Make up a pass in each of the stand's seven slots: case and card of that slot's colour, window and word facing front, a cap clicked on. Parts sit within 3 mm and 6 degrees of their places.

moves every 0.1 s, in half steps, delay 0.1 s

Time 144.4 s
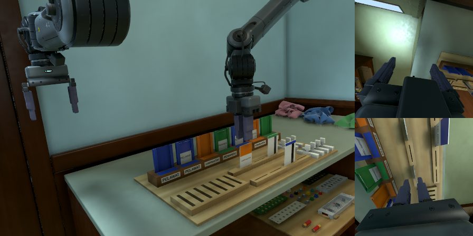C511 R548560444500600500557500418022e605444469 L417524423500600500582500557094e473477352

R501530498
R500522500
R499512502
hold
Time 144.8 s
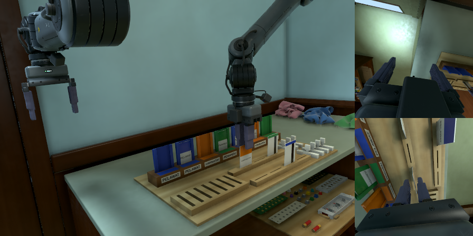C511 R549565444500600500557500418022e603447467 L417524423500600500582500557094e473477352

hold
hold
R500500500500500500478
hold
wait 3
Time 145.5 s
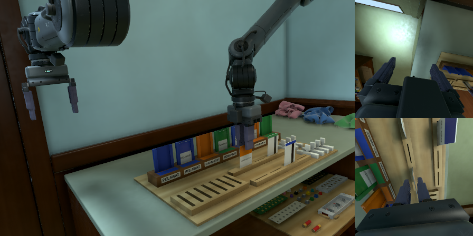C511 R549566444500600500557500418017e603447467 L417524423500600500582500557094e473477352

hold
hold
hold
R500492500
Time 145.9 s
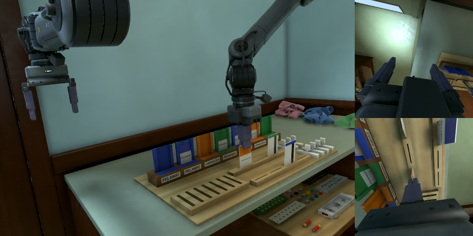C511 R549566444500600500557500418001e603447467 L417524423500600500582500557094e473477352

R500478500e502486510
R500464500
R499458502
R488454508
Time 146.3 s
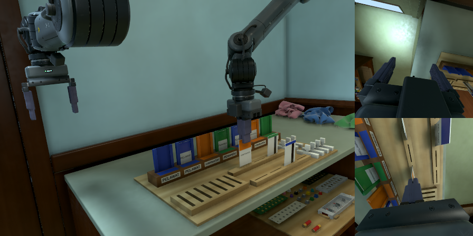C511 R549560444500600500557500418001e604445468 L417524423500600500582500557094e473477352

R470450519
R449446533
R430440543
R420438551e442472519
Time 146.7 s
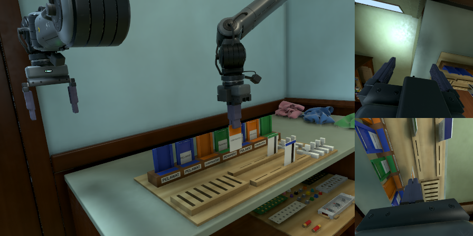C511 R540548450500600500557500418001e602440471 L417524423500600500582500557094e473477352

R418440554e438470518
R426450547e443476512
R439464538e452482507
R458482525
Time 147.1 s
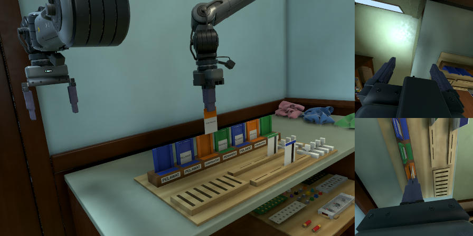C511 R523536460500600500557500418001e589435475 L417524423500600500582500557094e473477352

R478500513
R493512505
R499516502
R499512502502500501500
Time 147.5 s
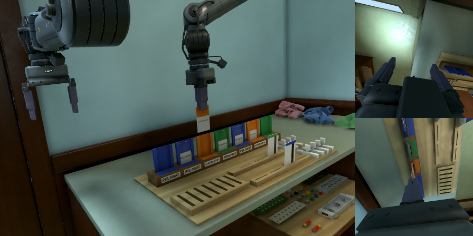C511 R519536463500600500557500418001e584434475 L417524423500600500582500557094e473477352

R500508500
hold
R500502500
hold
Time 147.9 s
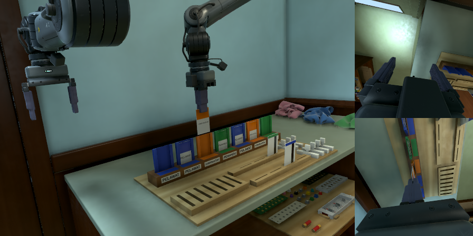C511 R519538463500600500557501418001e584435474 L417524423500600500582500557094e473477352

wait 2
R500502500
R500504500
R500506500
R500508500
R500510500
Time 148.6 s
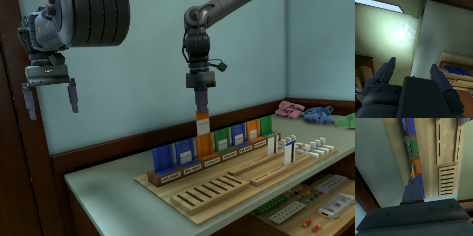C511 R519539463500600500557500418001e584435474 L417524423500600500582500557094e473477352

R500510500
hold
hold
hold
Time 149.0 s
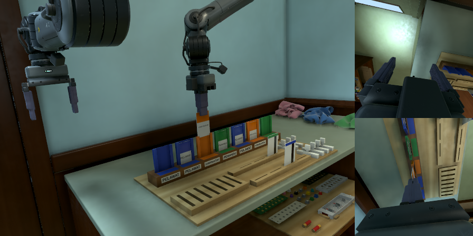C511 R519541463500600500557500418001e583436473 L417524423500600500582500557094e473477352

R500512500
R500524500
R500538500
R500550500
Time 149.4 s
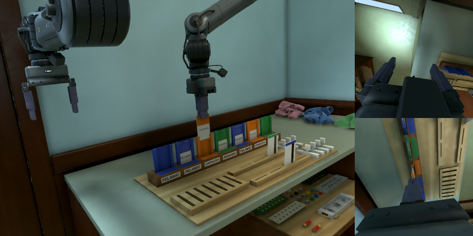C511 R519544463500600500557500418001e583438473 L417524423500600500582500557094e473477352

R501554498
R500548500
R500534500
R500522500
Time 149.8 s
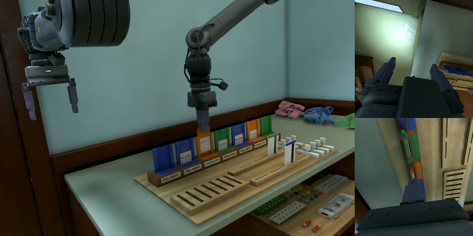C511 R519555463500600500557500418001e580443469 L417524423500600500582500557094e473477352

R500510500
hold
hold
hold
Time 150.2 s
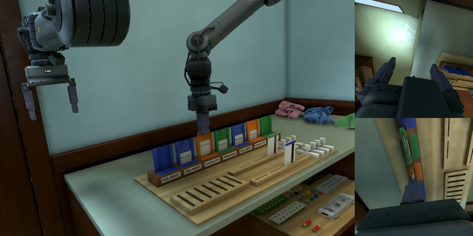C511 R519557463500600500557500418001e579444468 L417524423500600500582500557094e473477352

hold
R500500500500500500514
R500500500500500500508
hold
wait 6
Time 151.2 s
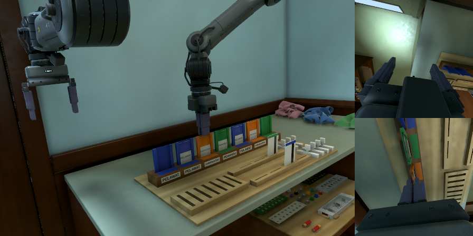C511 R519557463500600500557500418008e579444468 L417524423500600500582500557094e473477352

hold
R506486500500492500514
R515472495500480500500
R537470487500446500500e528464526
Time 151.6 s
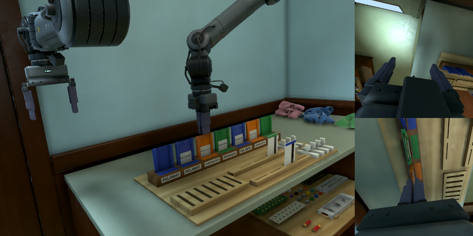C511 R520555463500600500561501421008e580443469 L417524423500600500582500557094e473477352

R559476480500412500500
R570484476500398500500
R574494474498394499500
R576500473498392499500
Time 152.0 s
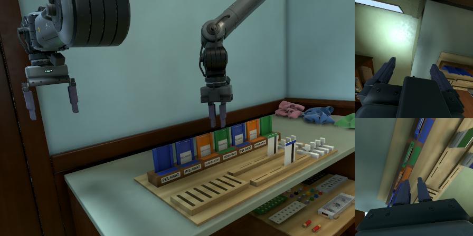C511 R533550458500600500597501475022e588435474 L417524423500600500582500557094e473477352

R574502474500392500500e530466515
R574502474500394500500e536474510
R574502474500394500500e558494499
R576504473500394500500e561496496
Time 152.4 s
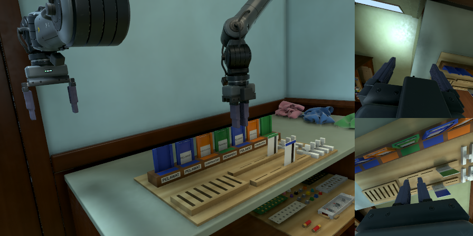C511 R549551453500600500584500554022e597429477 L417524423500600500582500557094e473476352

R574506474500394500500e544484501
R570506476500394500500
R572508474500394500500
R570512476500396500500
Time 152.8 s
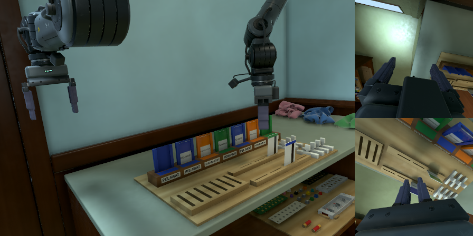C511 R566552447500600500518500598022e607426477 L417524423500600500582500557094e473476352

R568516476500402500500e534496494
R555526481500418500500e539514485
R544540485500438500500e532530480
R523546491500464500500e521536481
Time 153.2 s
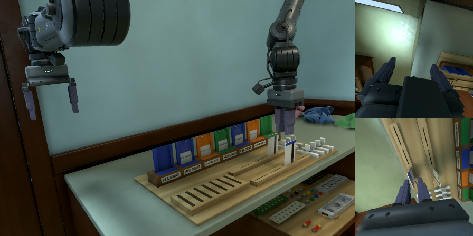C511 R580557442500600500452500588022e614426476 L417524423500600500582500557094e473476352

R508542496500486500500e514536480
R500530500e507526485
R500518500e506516490
R499508502
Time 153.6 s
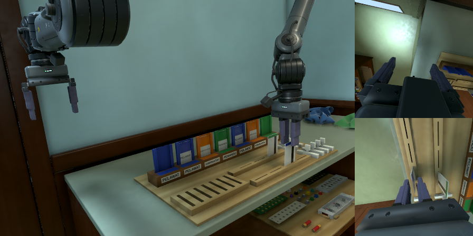C511 R582565441500600500442500582022e617433472 L417524423500600500582500557094e473477352

R500502500
hold
hold
R500500500500500500478
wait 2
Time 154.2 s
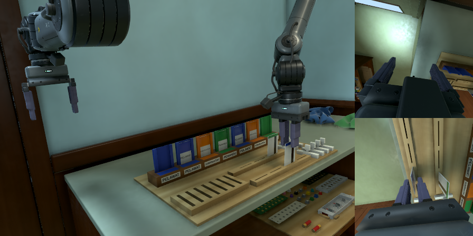C511 R582566441500600500442500582022e617434471 L417524423500600500582500557094e473476352

hold
hold
hold
hold
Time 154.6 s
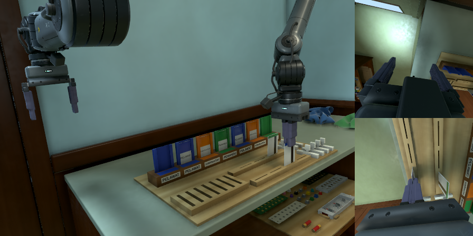C511 R582566441500600500443500582001e617434471 L417524423500600500582500557094e473477352

R500488500e518494497
R500472500e534488494
R501462498e541484492
R496458499500502500500e539484491
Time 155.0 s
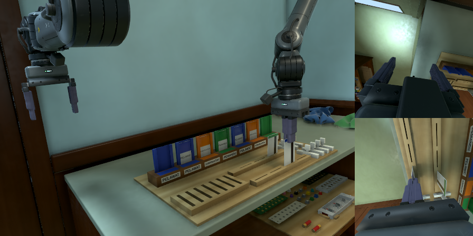C511 R582562441500600500443500582001e621433471 L417524423500600500582500557094e473477352

R477460499500516500500e518490497
R453466500500536500500
R426468500500564500500
R406468499500588500500
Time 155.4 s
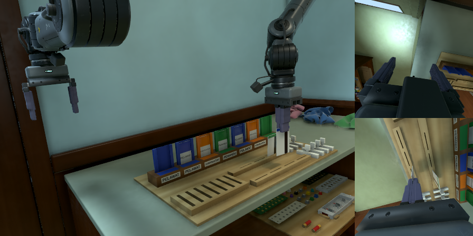C511 R575553441500600500460500592001e625431470 L417524423500600500582500557094e473477352

R396470499500598500500
R395472497500602500500
R396474499498602499500
R396474499498602499500e418530498
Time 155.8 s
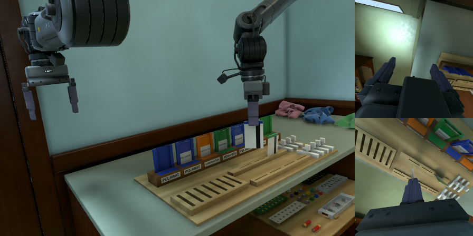C511 R552546441500600500533500594001e612438471 L417524423500600500582500557094e473477352

R395472497500604500500
R395472497500604500500e411520493
R398474497500602500500e410518489
R393472499501602498500e407512486
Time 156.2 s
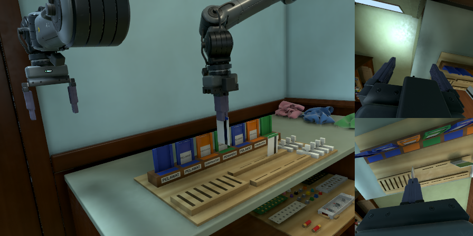C511 R528540440500600500590501543001e594444470 L417524423500600500582500557094e473477352

R395474497500602500500e393484493
R395474497500602500500e389462498
R397474501500602500500e395468487
R396480499500600500500e401474474
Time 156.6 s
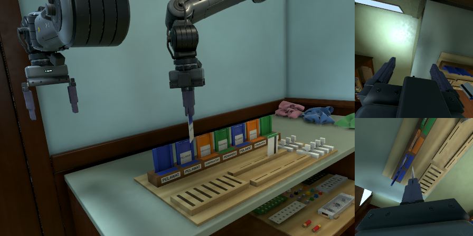C511 R505534440500600500594500466001e571441468 L417524424500600500582500557094e473477352

R410490497500584500500e418486467
R428500499500564500500
R456512499500538500500
R477520499502516501500
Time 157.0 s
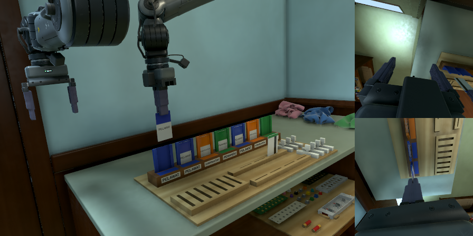C511 R487533439500600500560500420001e553438461 L417524423500600500582500557094e473476352

R492520501
R497518500500500500500
R499512502
R500508500
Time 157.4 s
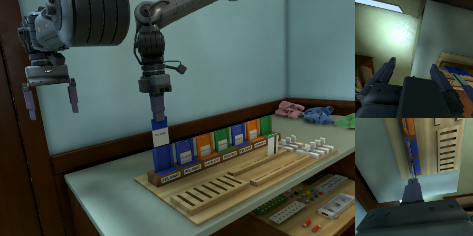C511 R485537439500600500557500418001e550440458 L417524423500600500582500557094e473476352

hold
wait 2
R502502501
R502504501
R502508501
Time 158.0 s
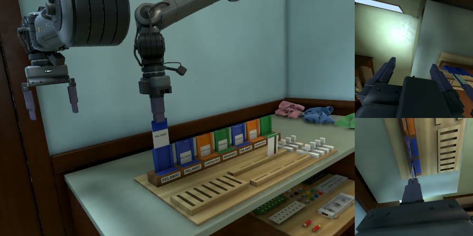C511 R485538439500600500558500418001e550441457 L417524423500600500582500557094e473476352

R500510500
R500510500
R500508500
hold
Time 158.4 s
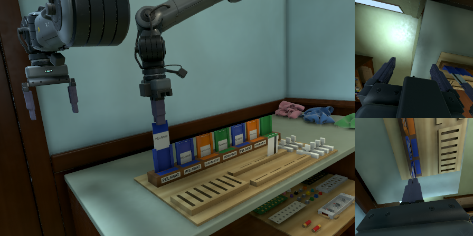C511 R485540440500600500557500418001e550442457 L417524423500600500582500557094e473476352

hold
hold
R500510500
R500524500
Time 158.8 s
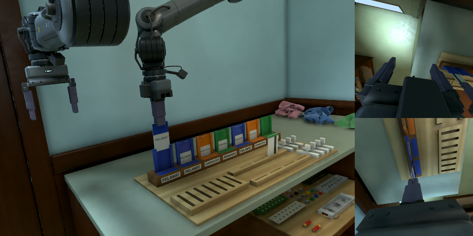C511 R485541440500600500558500418001e550442456 L417524423500600500582500557094e473476352

R500540497
R498550499
R500552500
R500548500
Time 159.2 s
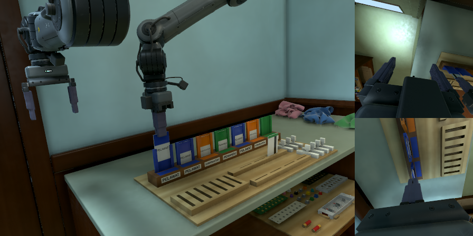C511 R485550440500600500557500418001e549445453 L417524423500600500582500557094e473476352

R500536500
R500522500
R502510501
hold
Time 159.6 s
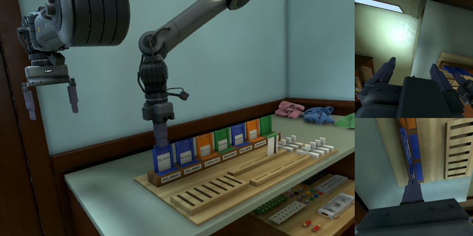C511 R485557440500600500558500418001e547448448 L417524423500600500582500557094e473476352

hold
hold
R500500500500500500514
R500500500500500500508
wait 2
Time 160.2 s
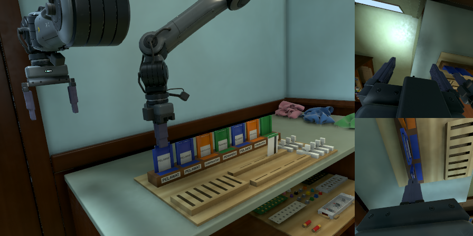C511 R485557440500600500558500418001e547448448 L417524423500600500582500557094e473476352

hold
hold
hold
hold
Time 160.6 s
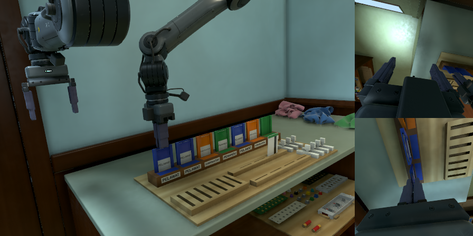C511 R485557440500600500558500418008e547448448 L417524423500600500582500557094e473476352

R504484501500498500514
R515468504500488500500
R550462516500458500500
R583464523500424500500e566460580
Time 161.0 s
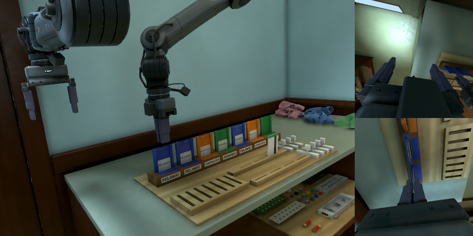C511 R488553440500600500564500423015e549447452 L417524423500600500582500557094e473476352

R606474527500404500500e575450579
R613482528500398500500
R617488529498394499500
R616490530498394499500
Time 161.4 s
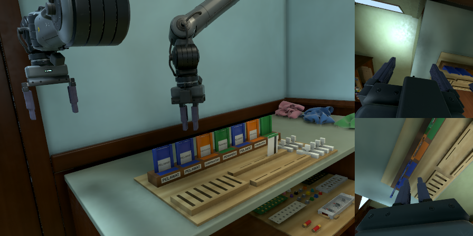C511 R511547446499600501599501486022e566437468 L417524423500600500582500557094e473476352

R613490530500394500500
R614492529500394500500e570442535
R616492530500394500500e568442529
R615492532500394500500e568446521
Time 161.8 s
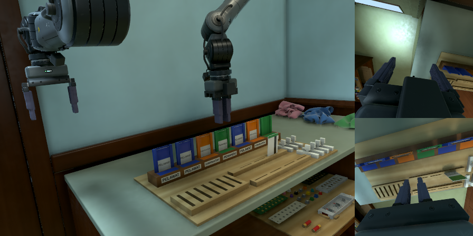C511 R537545453500600500578500563022e583425478 L417524423500600500582500557094e473476352

R616494530501394498500
R613500528500394500500
R603518527498400499500
R593536524500406500500e559506492
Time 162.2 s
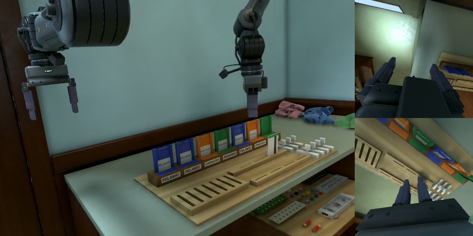C511 R562545460500600500509500600022e599414482 L417524423500600500582500557094e473477352

R571558518500410500500e558538484
R551578511500418500500e541564477
R525574508500444500500e521560478
R509554502500476500500e507548482
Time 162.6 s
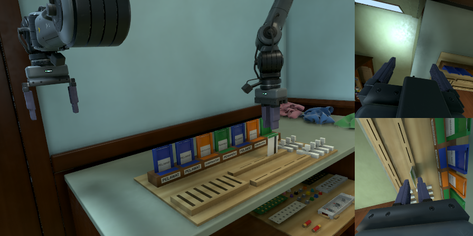C511 R576559463500600500448500585022e609421479 L417524423500600500582500557094e473477352

R499532502e506532487
R500518500e508520491
R502508501e504510495
R500502500e501504498
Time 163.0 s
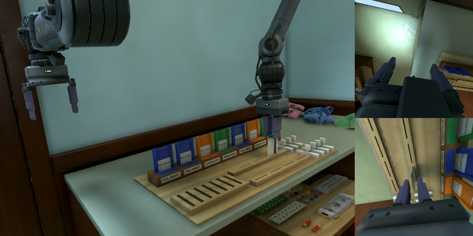C511 R577566464500600500443500582022e611429475 L417524423500600500582500557094e473477352

Re501502498
hold
hold
hold
R500500500500498500478
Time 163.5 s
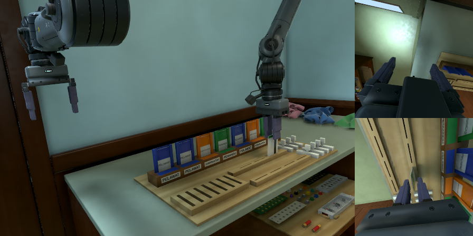C511 R577566464500600500443500582022e611429475 L417524423500600500582500557094e473476352

hold
hold
hold
hold
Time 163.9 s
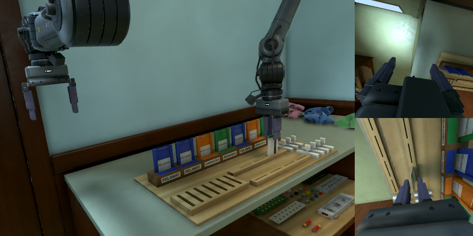C511 R577566464500600500442500582020e611429475 L417524423500600500582500557094e473476352

hold
hold
hold
R500496500
R500480500e520492498
